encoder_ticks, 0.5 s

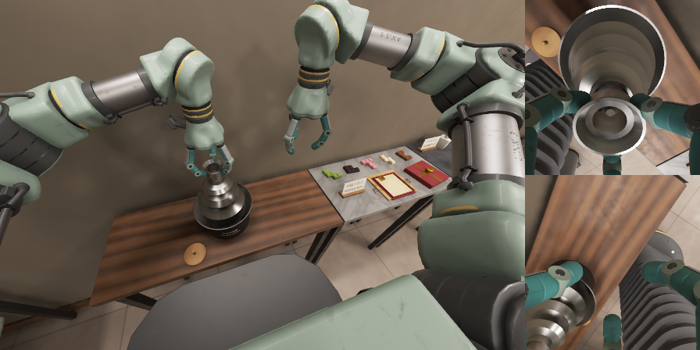R joints 113 48 -90 108 -115 126 18, 445 -243 325, 0 0 -100, -100 0 0, 59, tips 0 -38 147, 32 19 146, -33 19 147. L joints 100 12 -83 91 -123 123 28, 477 -4 272, -1 1 -100, 98 -18 -1, 40, tips 0 25 145, 25 -15 145, -25 -15 145. Torso joints 390. Base. Camera 105 -27 606, 66 -21 -72, -30 -95 0
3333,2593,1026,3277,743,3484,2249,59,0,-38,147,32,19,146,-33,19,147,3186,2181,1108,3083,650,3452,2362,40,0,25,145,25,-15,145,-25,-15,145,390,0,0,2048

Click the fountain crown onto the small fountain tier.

3334,2594,1027,3280,744,3484,2251,60,0,-37,146,33,19,146,-33,19,147,3192,2181,1110,3082,653,3456,2361,25,0,-9,125,-17,9,113,18,10,112,391,0,0,2048
